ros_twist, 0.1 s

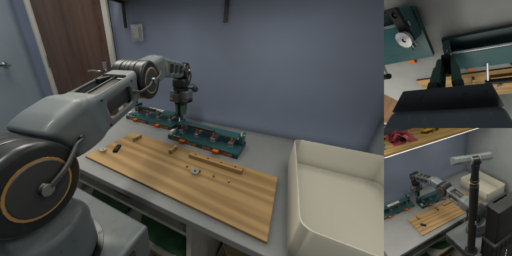R 691 120 107, 0 0 -100, -5 -100 0, 15. Base. Camera 11 -287 377, 81 42 -41, 46 -89 1

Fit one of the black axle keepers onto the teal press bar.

twist: {linear: {x: -0.002, y: 0.002, z: -0.016}, angular: {x: 0.00, y: 0.00, z: 0.00}}
gripper: {position: 0.009}
cmd_vel: {linear: {x: 0.000, y: 0.000}, angular: {z: 0.00}}
